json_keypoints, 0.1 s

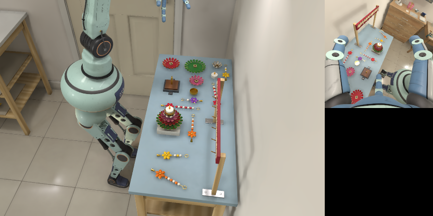R 310 103 463, 29 -82 -50, -96 -22 -20, 142, tips 0 -82 147, 71 41 147, -71 41 147. Base. Camera 518 -1117 1145, -14 67 -73, 98 19 -1
{"arm": {"points": [275.4, 200.6, 522.8, 387.7, 120.4, 479.0, 232.8, 85.0, 446.6], "thumb": [0.0, -81.8, 146.7], "index": [70.7, 40.7, 146.7], "middle": [-70.7, 40.7, 146.7]}, "base": [0.0, 0.0, 0.000]}

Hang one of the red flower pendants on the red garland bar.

{"arm": {"points": [275.1, 199.6, 523.1, 387.4, 119.4, 479.2, 232.6, 84.1, 446.8]}, "base": [6.0, 19.3, 0.000]}
